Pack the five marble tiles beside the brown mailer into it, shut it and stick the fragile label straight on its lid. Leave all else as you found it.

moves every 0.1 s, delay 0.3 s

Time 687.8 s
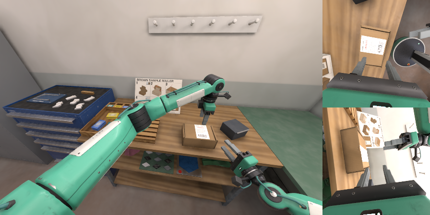C534 R580614339473500596500400500040e661579231 L559600369500600500488500401060e475569336

done
